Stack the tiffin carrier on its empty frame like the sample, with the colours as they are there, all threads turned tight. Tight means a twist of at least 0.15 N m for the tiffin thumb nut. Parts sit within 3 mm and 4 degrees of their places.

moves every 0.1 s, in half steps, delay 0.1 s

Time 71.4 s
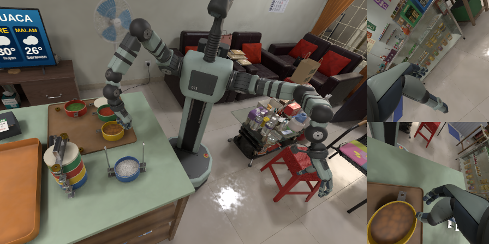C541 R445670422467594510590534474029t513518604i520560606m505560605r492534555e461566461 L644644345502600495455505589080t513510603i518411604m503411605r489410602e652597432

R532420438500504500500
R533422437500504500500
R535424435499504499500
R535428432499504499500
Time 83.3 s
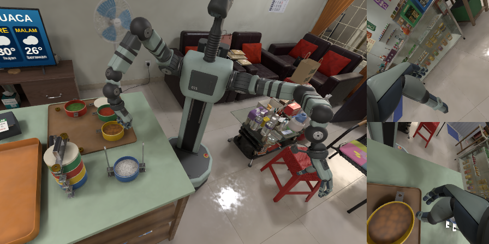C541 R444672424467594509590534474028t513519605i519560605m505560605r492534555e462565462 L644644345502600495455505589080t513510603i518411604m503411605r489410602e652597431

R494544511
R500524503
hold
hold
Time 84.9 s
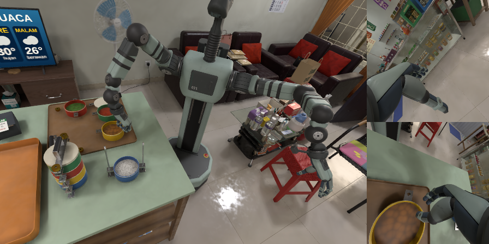C541 R443680426467594510590535475028t513519605i519560605m505560605r492534555e459570458 L644644345502600495455505589080t513510603i518411604m503411605r489410602e652597431

R499536501499500499500t500506500i500496500m500495500
R499538501t500506500i500496500m500495500
R499532501t500505500i500496500m500495500
R499520501t500505500i500496500m500495500
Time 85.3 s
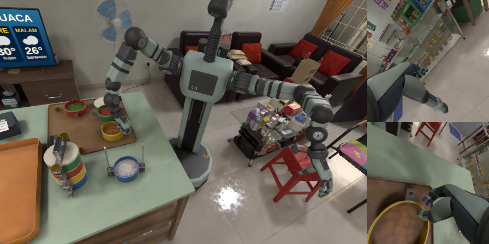C541 R443687426468594510591534475018t513524605i519556605m505555605r492534555e456575455 L644644344502600495455505589080t513510603i518411604m503411605r489410602e652597431

Rt500505500i500496500m500495500
Rt500505500i500496500m500495500
Rt500505500i500496500m500495500
Rt499505500i500495500m500495500
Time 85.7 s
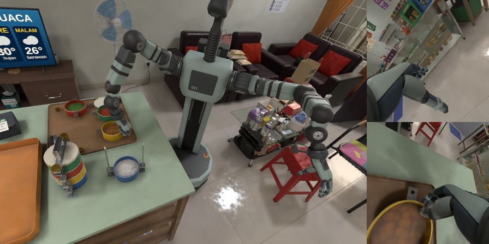C541 R443689426467594509591534475008t513529605i519551605m505549605r492534555e456576454 L644644345502600495455505589080t513510603i518411604m503411605r489410602e652597432

Rt500501500i500495500m500495500
Rt500500499i500495500m500495500
Ri500495500m500499499
Rt500508498i500498499m500497498
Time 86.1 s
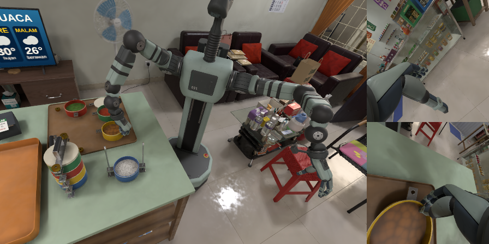C541 R443689426468594509591534475001t513531605i520546605m505544606r492534555e456576454 L644644345502600495455505589080t513510603i518411604m503411605r489410602e652597431

Rt501518494i499495497m500494496r500500498
Rt503525489i498492495m499490494
Rt503525488i498491495m499488493r500500497
R500496503
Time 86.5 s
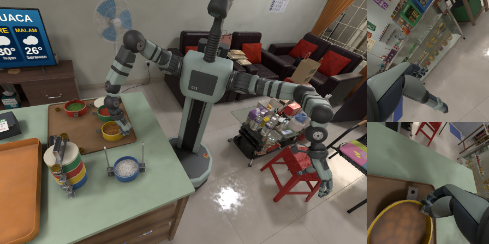C541 R443689426468594509591534475000t513534604i520543604m505544605r492534554e456576454 L644644345502600495455505589080t513510603i518411604m503411605r489410602e652597431

R500476503r500500498
R501452499r500500498
R510432485r500500498
R520420466500502503500
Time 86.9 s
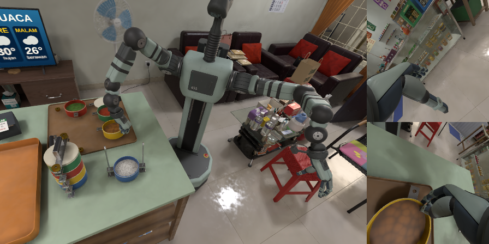C541 R443684425468594509591533475000t513534604i520544604m503544605r492534551e457573456 L644644344502600495455505589080t513510603i518411604m503411605r489410602e652597432

R526420449r500501498
R532426438500502500500
R535428435500504500500
R533428437t502524489r500501499
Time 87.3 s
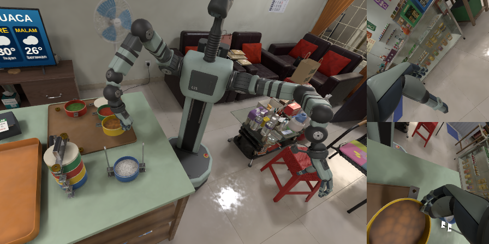C541 R448667415468594509590534473000t513534604i520544604m503544605r492534549e464565460 L644644345502600495455505589080t513510603i518411604m503411605r489410602e652597431

R535430435499502501500
R535434432499504501500
R538438430i497490496r500501499
R538442430501502501500
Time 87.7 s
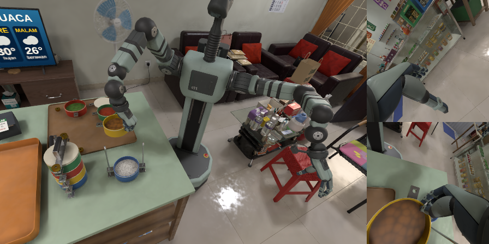C541 R456652399468594510589534471000t513534604i520544604m503544605r492535548e467564459 L644644345502600495455505589080t513510603i518411604m503411605r489410602e652597432

R539446425501502501500
R540450424499504501500
R542454423
R540458421499502501500
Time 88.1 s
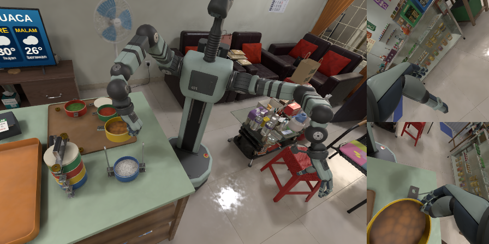C541 R466640382468594511589534469000t513534604i520544605m503544605r492536547e470569452 L644644344502600495455505589080t513510603i518411604m503411605r489410602e652597432

R538466427
R532474438499502501500
R519494462499502501500
R509514483
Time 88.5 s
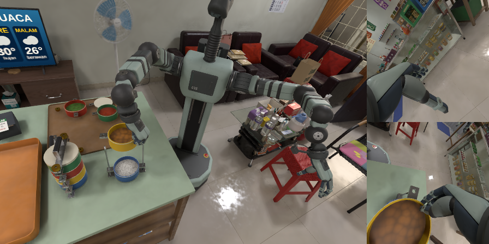C541 R474633366468594511588534468000t513534604i520544605m503544605r492536547e474583440 L644644344502600495455505589080t513510603i518411604m503411605r489410602e652597432

R501522499t501523489m501487493
R499520504
R499512507
hold
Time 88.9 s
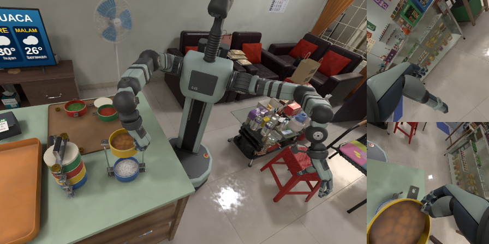C541 R475637363468594511588534467000t513534604i520544605m504544605r492536547e475587437 L644644345502600495455505589080t513510603i518411604m503411605r489410602e652597432

hold
hold
R499498504501500501500
hold
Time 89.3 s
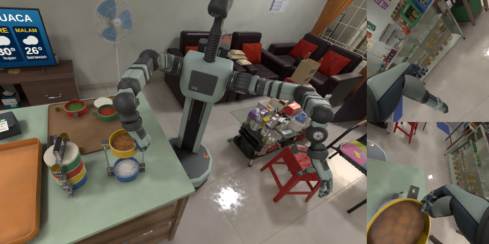C541 R475638363468594511588534467000t513534604i520544605m505544605r492536547e475587438 L644644344502600495455505589080t513510603i518411604m503411605r489410602e652597432

hold
R500496506
hold
hold
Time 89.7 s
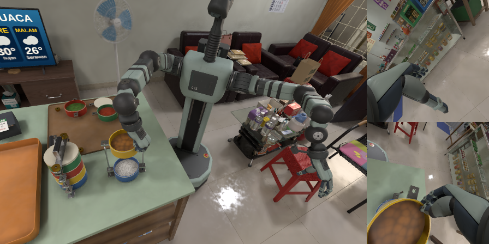C541 R475638363467594512588535467000t513534604i520544605m505544605r492536547e475587437 L644644344502600495455505589080t513510603i518411604m503411605r489410602e652597432

hold
hold
hold
R499498507
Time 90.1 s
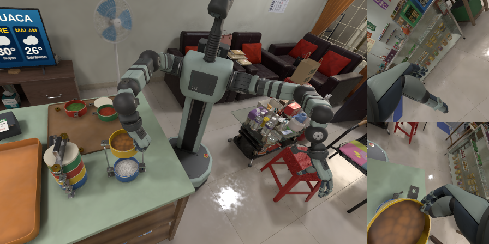C541 R475638363467594512588535467000t513534604i520544605m505544605r492536547e475587437 L644644344502600495455505589080t513510603i518411604m503411605r489410602e652597432

hold
hold
hold
R496512521494496506500
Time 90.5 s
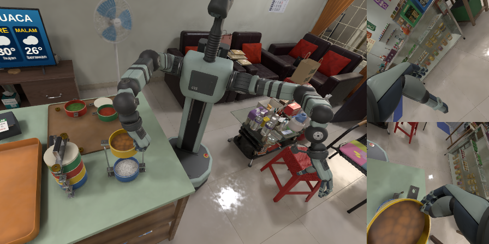C541 R475638363467594512588535467000t513534604i520544605m505544605r492536547e475587437 L644644344502600495455505589080t513510603i518411604m503411605r489410602e652597432

R491526534490492507500
R493524530493494504500
R496520516
R499520504
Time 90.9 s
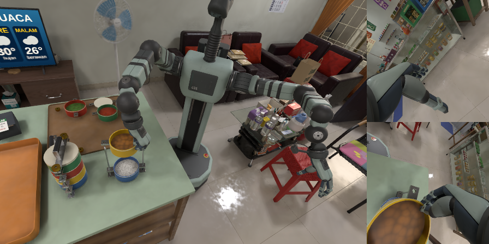C541 R474643368464593505588536469000t513534604i520544605m505544605r492536547e475579442 L644644345502600495455505589080t513510603i518411604m503411605r489410602e652597432

R500518503
R500514503
R500512506
hold
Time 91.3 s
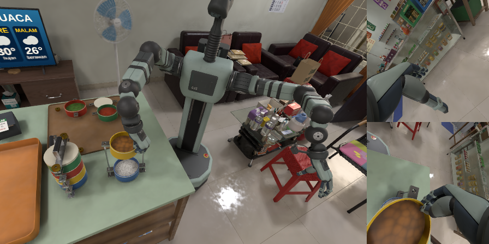C541 R474647368464593506588536469000t513534604i520544605m505543605r492536547e475580442 L644644344502600495455505589080t513510603i518411604m503411605r489410602e652597432

R499500504
hold
hold
hold
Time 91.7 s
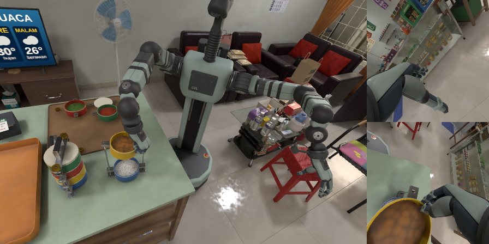C541 R474648368464593506588536469000t513534604i520544605m505543605r492536547e475580441 L644644344502600495455505589080t513510603i518411604m503411605r489410602e652597432

R500486503
R500474503
R501466496501498496500
R503466489503498492500
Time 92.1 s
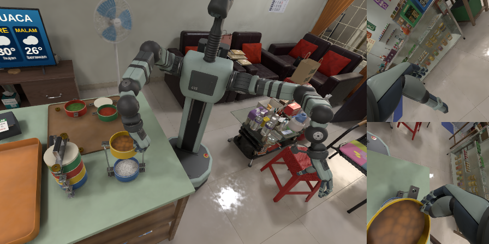C541 R474645367464593506588536469000t513534605i520543605m505543605r492536547e475579442 L644644344502600495455505589080t513510603i518411604m503411605r489410602e652597432

R500468483503498489500
R499472484506498489500
R499484493504500493500
R500494503
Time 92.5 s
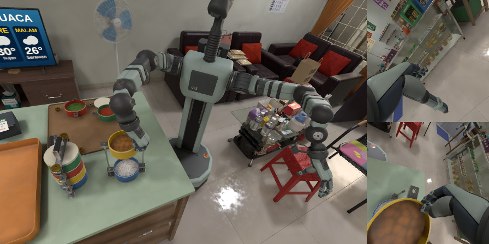C541 R475639363472596508591529472000t513534605i520543604m505543605r492536547e472588438 L644644344502600495455505589080t513510603i518411604m503411605r489410602e652597432

hold
hold
hold
R499498504
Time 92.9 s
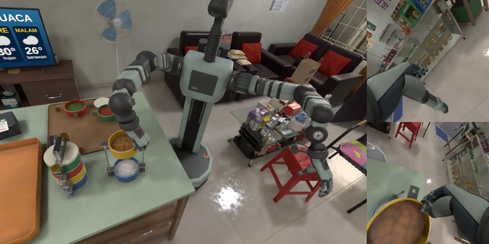C541 R475639364473596508591529471000t513534605i520543604m505543605r492536547e472589438 L644644345502600495455505589080t513510603i518411604m503411605r489410602e652597432

hold
hold
Rt500524489m499487492
hold
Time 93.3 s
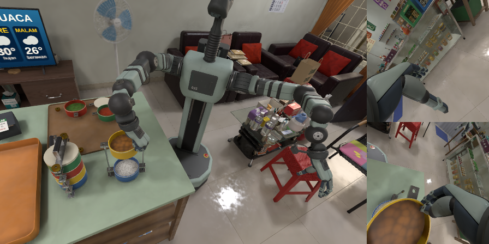C541 R475639363473596508591529471000t513534605i520543604m505543605r492536547e472589438 L644644344502600495455505589080t513510603i518411604m503411605r489410602e652597432

R499500507500500503500
R498510518497500508500
R497520531494498514500t500524488m498488493
R497520528
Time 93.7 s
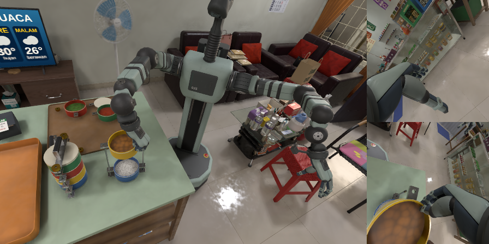C541 R474641365469595507590532471000t513534605i520543604m506544605r492536547e472585439 L644644344502600495455505589080t513510603i518411604m503411605r489410602e652597432

R498518516499500504500
R499518504i497492497m497490494
R499518501
R500516503t502524488i498493496m496489493
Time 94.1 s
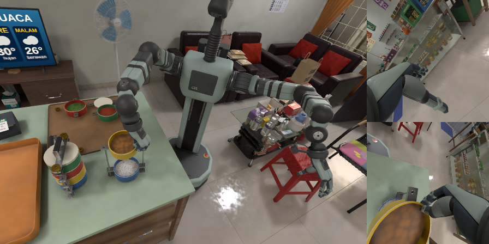C541 R474645368466594506589534471000t512534604i519542604m508544605r492536547e474580441 L644644344502600495455505589080t513510603i518411604m503411605r489410602e652597432

R500512506
R499508504
Rt505524489i499495498m496487493
hold
